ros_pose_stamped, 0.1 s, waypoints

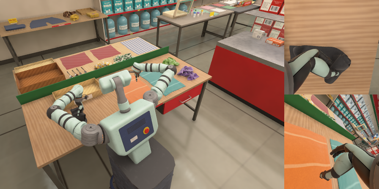R 536 -435 902, 0 0 -100, 70 -72 0, 59, tips 13 3 104, 18 75 106, 3 75 106. L 509 175 829, -62 64 -46, -32 33 89, 4, tips 12 -23 106, 18 -40 105, 4 -40 106. Base. Camera -509 396 1814, 58 -50 -64, -65 -76 0
right_pose: {position: {x: 0.5355, y: -0.4350, z: 0.9023}, orientation: {x: 0.927, y: 0.375, z: -0.001, w: 0.001}}
right_gripper: {position: 0.0594}
right_thumb: {thumb_x: 0.0125, thumb_y: 0.0034, thumb_z: 0.1044}
right_index: {index_x: 0.0177, index_y: 0.0755, index_z: 0.1056}
right_middle: {middle_x: 0.0032, middle_y: 0.0753, middle_z: 0.1056}
left_pose: {position: {x: 0.5091, y: 0.1748, z: 0.8291}, orientation: {x: 0.321, y: -0.791, z: -0.483, w: 0.194}}
left_gripper: {position: 0.0036}
left_thumb: {thumb_x: 0.0123, thumb_y: -0.0235, thumb_z: 0.1056}
left_index: {index_x: 0.0176, index_y: -0.0397, index_z: 0.1047}
left_middle: {middle_x: 0.0035, middle_y: -0.0395, middle_z: 0.1057}
base: {forward: 0.0000, left: 0.0000, turn_left: 0.000}

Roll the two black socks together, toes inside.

right_pose: {position: {x: 0.5355, y: -0.4345, z: 0.9029}, orientation: {x: 0.927, y: 0.375, z: -0.001, w: 0.001}}
right_gripper: {position: 0.0596}
right_thumb: {thumb_x: 0.0126, thumb_y: 0.0031, thumb_z: 0.1044}
right_index: {index_x: 0.0177, index_y: 0.0757, index_z: 0.1056}
right_middle: {middle_x: 0.0033, middle_y: 0.0755, middle_z: 0.1056}
left_pose: {position: {x: 0.5206, y: 0.1650, z: 0.8191}, orientation: {x: 0.353, y: -0.777, z: -0.475, w: 0.214}}
left_gripper: {position: 0.0000}
left_thumb: {thumb_x: 0.0171, thumb_y: -0.0615, thumb_z: 0.0877}
left_index: {index_x: 0.0148, index_y: -0.0192, index_z: 0.0928}
left_middle: {middle_x: 0.0045, middle_y: -0.0278, middle_z: 0.0982}
base: {forward: -0.0001, left: 0.0003, turn_left: 0.000}
